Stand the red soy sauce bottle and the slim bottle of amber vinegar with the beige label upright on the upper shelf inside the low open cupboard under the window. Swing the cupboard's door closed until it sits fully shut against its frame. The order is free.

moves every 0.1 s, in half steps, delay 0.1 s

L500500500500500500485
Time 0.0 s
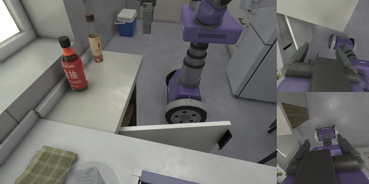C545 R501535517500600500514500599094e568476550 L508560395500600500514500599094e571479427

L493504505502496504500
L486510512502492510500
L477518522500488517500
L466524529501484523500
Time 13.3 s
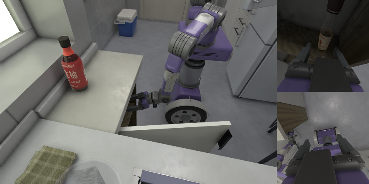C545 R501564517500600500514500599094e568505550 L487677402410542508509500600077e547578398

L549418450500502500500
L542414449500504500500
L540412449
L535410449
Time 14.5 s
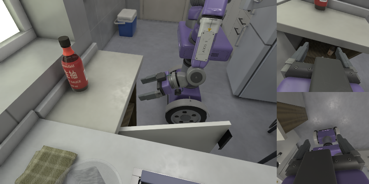C545 R501564517500600500514500599094e568505550 L500615372410543510511500599094e567527405

L449408475
L429424484
L412440490
L402454497
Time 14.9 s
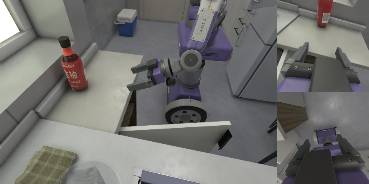C545 R501564517500600500514500599094e568505550 L486598368410543510512500599094e566522410

L398464503501498502500
L400472504
L406474503
L425478502
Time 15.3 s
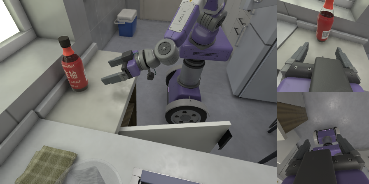C545 R501564517500600500514500599094e568505550 L464591368410542510511499599094e558526411

L449484501
L475492502
L491498499
hold
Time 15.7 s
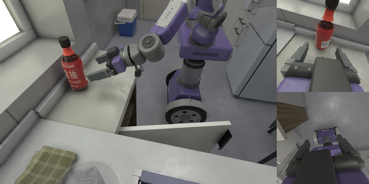C545 R501564517500600500514500599094e568505550 L457588369410542510511500599094e554528412

hold
L482504503
L461506505
L440510507
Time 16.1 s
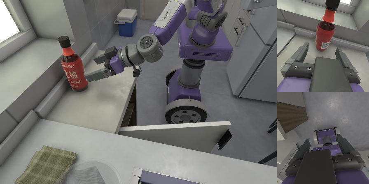C545 R501564517500600500514500599094e568505550 L452589369410542510511500599094e551531412

L429510507
L428510508
L430508509
L445506507
